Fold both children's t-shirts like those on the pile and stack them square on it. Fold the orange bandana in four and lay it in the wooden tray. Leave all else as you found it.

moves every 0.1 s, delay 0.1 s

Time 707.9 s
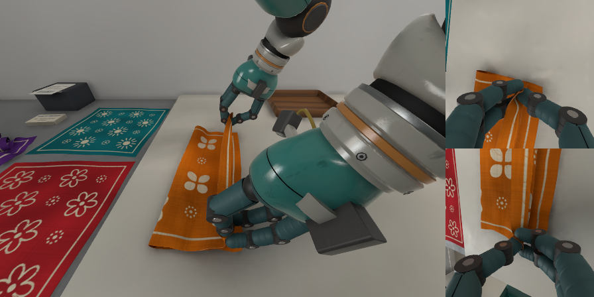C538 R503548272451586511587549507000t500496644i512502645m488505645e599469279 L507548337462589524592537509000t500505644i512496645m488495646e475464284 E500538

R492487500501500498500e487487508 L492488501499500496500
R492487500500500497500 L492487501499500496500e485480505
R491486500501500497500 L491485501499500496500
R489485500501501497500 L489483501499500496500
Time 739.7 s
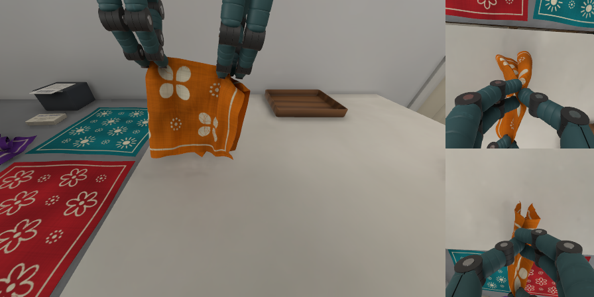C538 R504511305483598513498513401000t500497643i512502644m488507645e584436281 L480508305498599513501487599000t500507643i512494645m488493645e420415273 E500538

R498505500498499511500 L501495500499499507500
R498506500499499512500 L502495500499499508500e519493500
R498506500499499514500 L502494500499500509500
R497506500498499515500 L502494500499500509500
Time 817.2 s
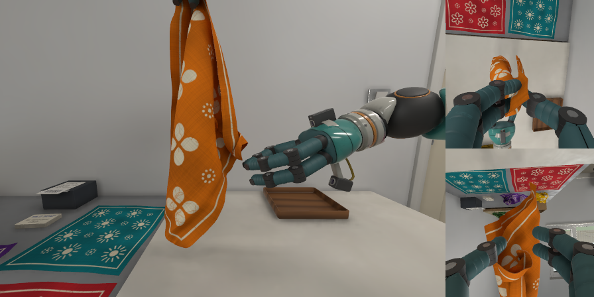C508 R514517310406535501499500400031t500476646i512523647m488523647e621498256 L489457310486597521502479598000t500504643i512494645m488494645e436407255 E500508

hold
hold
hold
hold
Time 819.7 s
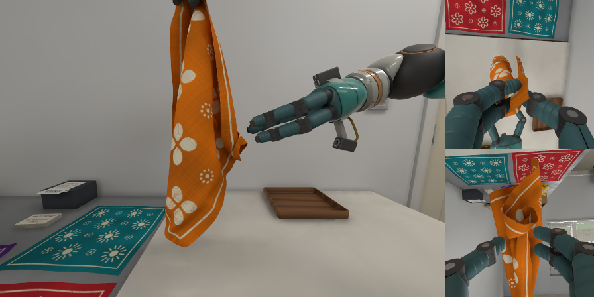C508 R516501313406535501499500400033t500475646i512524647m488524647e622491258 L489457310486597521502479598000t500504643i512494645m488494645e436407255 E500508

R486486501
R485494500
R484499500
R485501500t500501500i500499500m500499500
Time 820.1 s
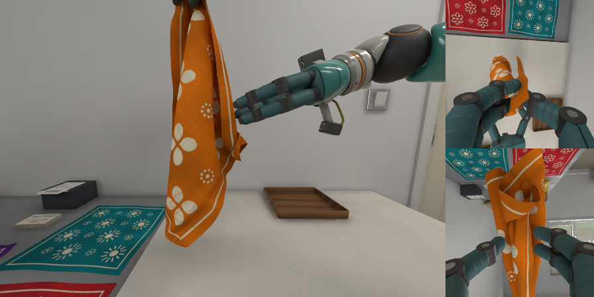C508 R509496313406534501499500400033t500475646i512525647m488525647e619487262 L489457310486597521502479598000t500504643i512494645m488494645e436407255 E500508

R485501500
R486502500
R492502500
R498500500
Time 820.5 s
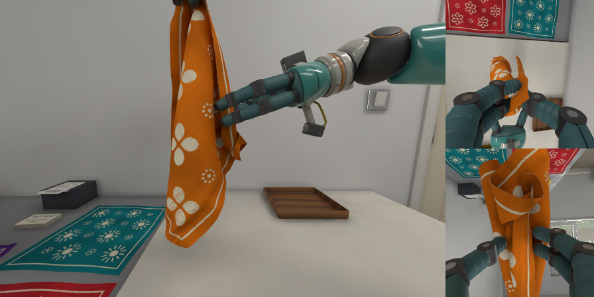C508 R503497313406534501499500400031t500476646i512524647m488524647e615488266 L489457310486597521502479598000t500504643i512494645m488494645e436407255 E500508

hold
R500500500
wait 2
Rt500501500i500499500
Rt500507498i500494499m500495499
Rt500502500i500497500m500497500
Rt500506499i500495499m500495499
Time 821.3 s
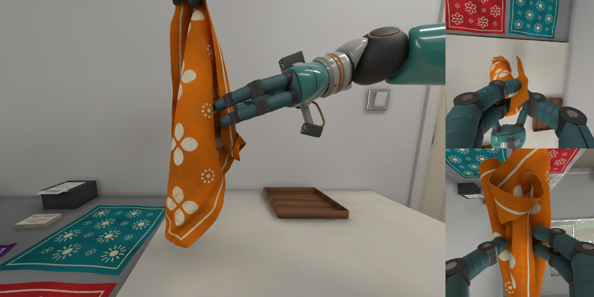C508 R503496313406534501499500400029t500477645i512522647m488523646e615488266 L489457310486597521502479598000t500504643i512494645m488494645e436407255 E500508

Rt500510497i500492498m500492498
Rt500516494i500488496m500488496
R500501500i500489497m500489497
Rt500509497i500492498m500492498
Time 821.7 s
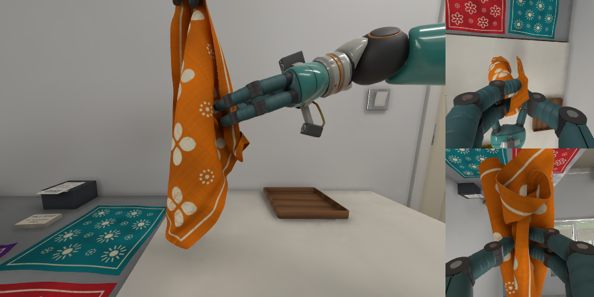C508 R503497313406534501499500400009t500488642i512514645m488515645e615488266 L489457310486597521502479598000t500504643i512494645m488494645e436407255 E500508

R499501500t500505499i500494499m500494499
R499501500t500504499i500495499
R500502500t500504500
R500505500t500502501i500498500m500498500
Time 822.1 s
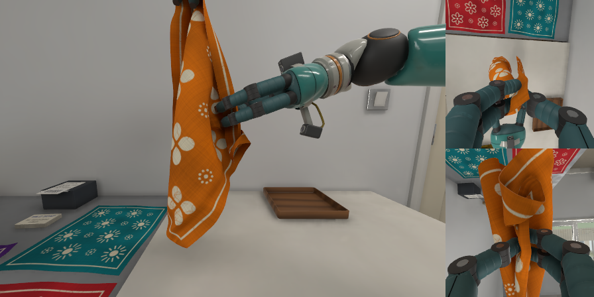C508 R503497313406534501499500400000t500495640i512507644m488508643e615488266 L489457310486597521502479598000t500504643i512494645m488494645e436407255 E500508

R500508500t500499502i500500501m500500501
R499512500t500498502
R499514500t500497502i500500501m500500501
R499516500t500497501i500501500m500501500
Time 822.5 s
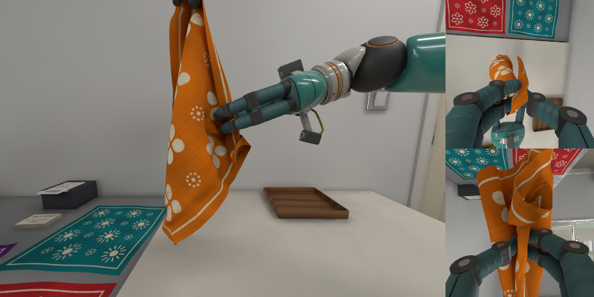C508 R502501313406534501499500400000t500493643i512508645m488509645e615491266 L489457310486597521502479598000t500504643i512494645m488494645e436407255 E500508

R499515500t500495502i500504501m500503501
R500514500t500494502i500505501m500504501
R500513500
R499513500m500502501
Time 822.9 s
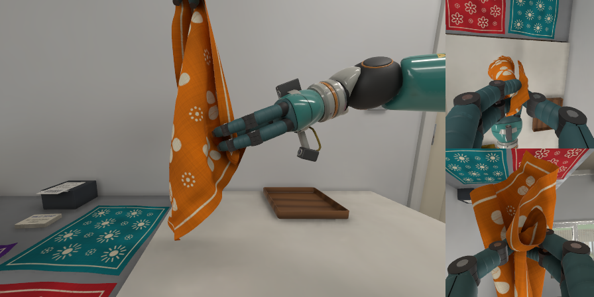C508 R502507313406534501499500400006t500489645i512511646m488511646e614493265 L489457310486597521502479598000t500504643i512494645m488494645e436407255 E500508

R499512500t500498500
R500512500t500499500
R500512500
R499512500
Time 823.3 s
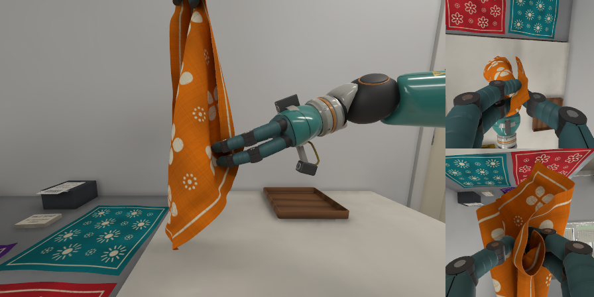C508 R502512313406534501499500400011t500486645i512513646m488513646e614497265 L489457310486597521502479598000t500504643i512494645m488494645e436407255 E500508

R499511500
hold
hold
hold
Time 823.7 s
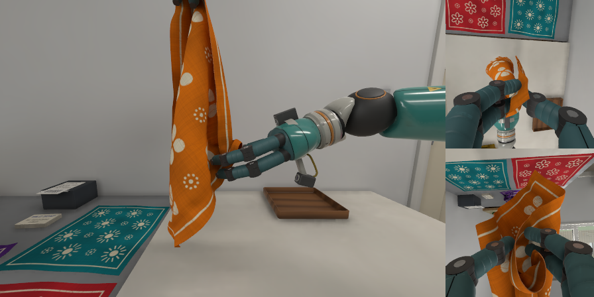C508 R502517313406535501499500400011t500486645i512513646m488513647e613499265 L489457310486597521502479598000t500504643i512494645m488494645e436407255 E500508

R500500500
hold
hold
hold
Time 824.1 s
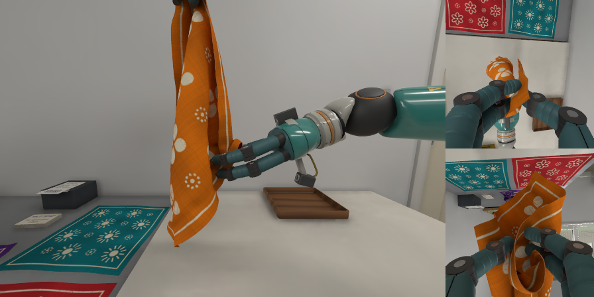C508 R502517313406535501499500400011t500486645i512513646m488513647e613499265 L489457310486597521502479598000t500504643i512494645m488494645e436407255 E500508

hold
hold
hold
hold
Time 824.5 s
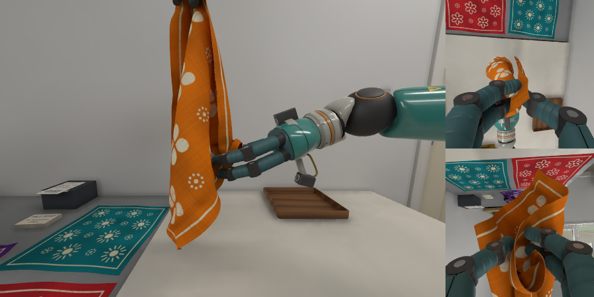C508 R502517313406535501499500400011t500486645i512513646m488513647e613499265 L489457310486597521502479598000t500504643i512494645m488494645e436407255 E500508

Rt500501500m500499500
R499499500t500505498i500497499m500497499
R499499501t500508497i500495498m500494498
R499499501t500508497i500494498m500494498
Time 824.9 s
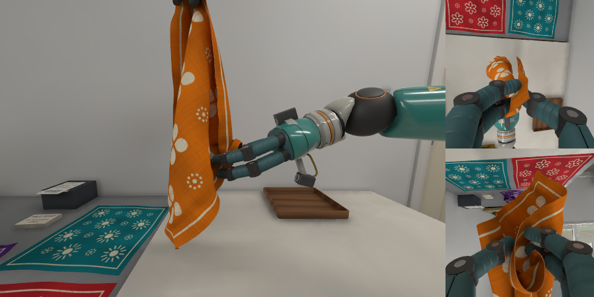C508 R501516313406535501499500400007t500488645i512512646m488512646e613499265 L489457310486597521502479598000t500504643i512494645m488494645e436407255 E500508

R499499501
R499499501t500503499i500497499m500497499
R499499501t500502499m500497499
Ri500498500
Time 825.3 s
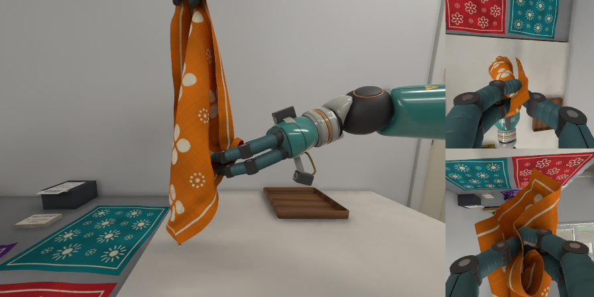C508 R501516314406535501499500400000t500494642i512508644m488507645e613499265 L489457310486597521502479598000t500504643i512494645m488494645e436407255 E500508

R500499500
Rt500502500i500498500
R500500500
hold
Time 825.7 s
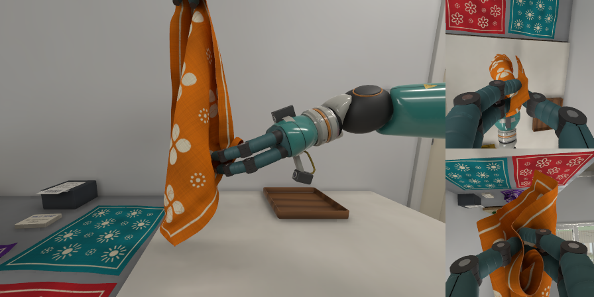C508 R501516314406535501499500400000t500494642i512507645m488507644e613498265 L489457310486597521502479598000t500504643i512494645m488494645e436407255 E500508

Rt500503499i500497499m500497499
hold
R500502500
R501504501
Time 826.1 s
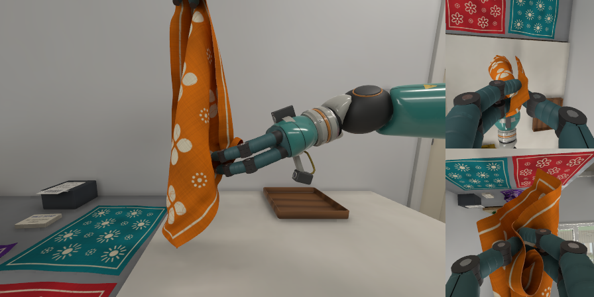C508 R501516314406535501499500400000t500495643i512507645m488507645e613498265 L489457310486597521502479598000t500504643i512494645m488494645e436407255 E500508

R502506501
R502507501
R502508502
R502508502
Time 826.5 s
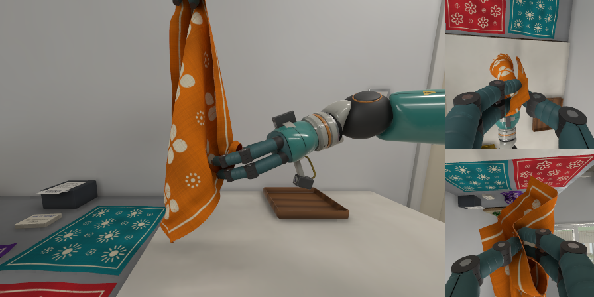C508 R502519314406534501499500400000t500495643i512507645m488507645e613501265 L489457310486597521502479598000t500504643i512494645m488494645e436407255 E500508

R502507501
R502507501
R502506501
R502505501
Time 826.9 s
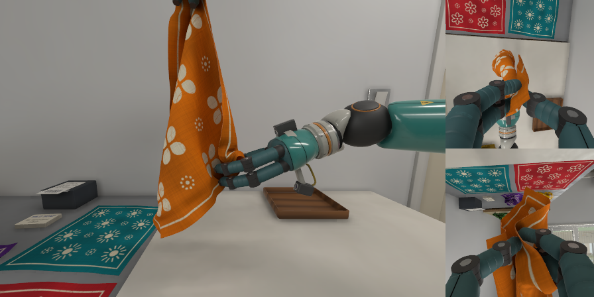C508 R502521315406534501499500400000t500495643i512507645m488507645e613502264 L489457310486597521502479598000t500504643i512494645m488494645e436407255 E500508

hold
hold
hold
hold
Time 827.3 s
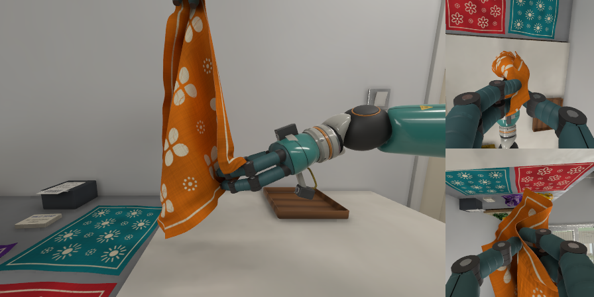C508 R503523315406534501499500400000t500494643i512507645m488507645e613503264 L489457310486597521502479598000t500504643i512494645m488494645e436407255 E500508

hold
hold
hold
hold
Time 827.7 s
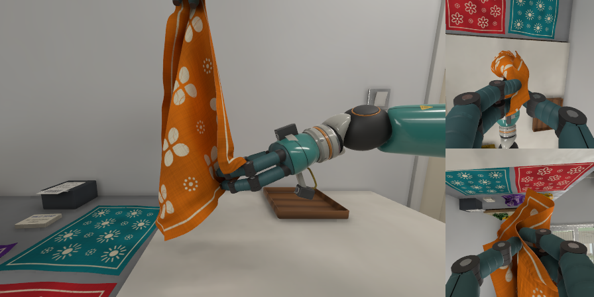C508 R503523315406535501499500400000t500494643i512507645m488507645e613503264 L489457310486597521502479598000t500504643i512494645m488494645e436407255 E500508

hold
hold
Rt500502500i500498500m500498500
Rt500497501i500502500m500502501
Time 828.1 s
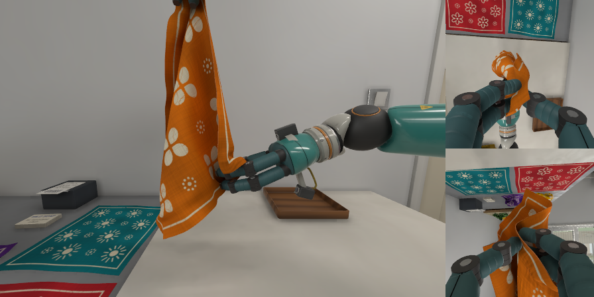C508 R503523315406535501499500400000t500494643i512507645m488507645e613503264 L489457310486597521502479598000t500504643i512494645m488494645e436407255 E500508

Rt500492502i500506501m500506502
R501501499i500504501
R501501498t500490501i500508501m500509501
R501500498t500496501i500503501m500504501
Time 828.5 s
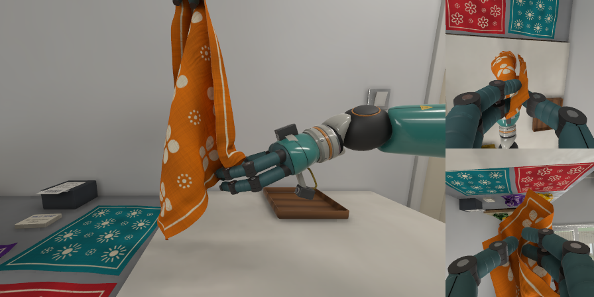C508 R503523315406535501499500400007t500487645i512512646m488511646e613503264 L489457310486597521502479598000t500504643i512494645m488494645e436407255 E500508

R503500498t500494500i500506500m500506500
R505500498t500498500i500503500m500503500
R508501496t500496500i500505500m500504500
R512501495i500503500
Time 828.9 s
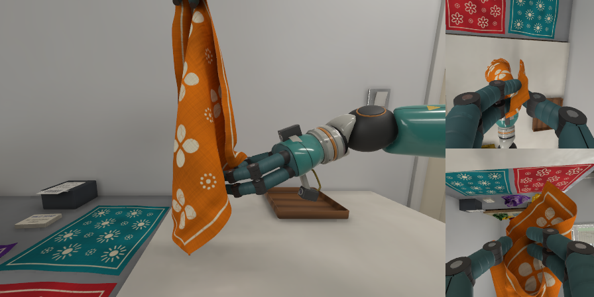C508 R505523314406535501499500400018t500482645i512517647m488517647e615503262 L489457310486597521502479598000t500504643i512494645m488494645e436407255 E500508

R514501494t500496500i500503500m500503500
R514501494t500498500i500502500
R513499494t500498500i500502500m500502500
R512498495
